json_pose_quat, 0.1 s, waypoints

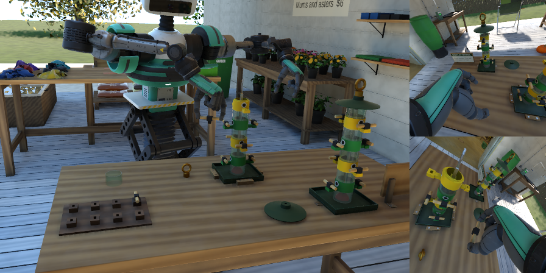R 557 -107 251, 1 -1 -100, 68 74 0, 39, tips 15 10 125, 15 83 126, 7 44 64, -10 42 57, -22 41 52. L 480 297 281, 9 -44 -90, -98 -19 0, 47, tips 15 -5 124, 15 -89 126, 6 -44 74, -10 -40 66, -21 -39 59. Base. Camera 1486 -736 546, -79 52 -31, 54 84 3
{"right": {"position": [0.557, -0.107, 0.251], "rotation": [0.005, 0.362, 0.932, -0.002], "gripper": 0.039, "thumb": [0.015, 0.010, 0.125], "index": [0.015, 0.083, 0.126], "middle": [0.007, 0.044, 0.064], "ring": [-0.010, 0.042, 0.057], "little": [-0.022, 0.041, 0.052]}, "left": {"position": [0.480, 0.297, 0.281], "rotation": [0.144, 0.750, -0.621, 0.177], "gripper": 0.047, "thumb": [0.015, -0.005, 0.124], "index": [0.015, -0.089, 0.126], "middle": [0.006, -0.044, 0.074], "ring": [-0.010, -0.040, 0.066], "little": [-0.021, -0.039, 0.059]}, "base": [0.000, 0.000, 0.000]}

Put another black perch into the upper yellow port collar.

{"right": {"position": [0.560, -0.073, 0.267], "rotation": [0.000, 0.308, 0.951, 0.001], "gripper": 0.024, "thumb": [0.015, 0.017, 0.125], "index": [0.015, 0.077, 0.126], "little": [-0.021, 0.040, 0.052]}, "left": {"position": [0.480, 0.297, 0.280], "rotation": [0.144, 0.752, -0.619, 0.176], "index": [0.015, -0.088, 0.126]}}
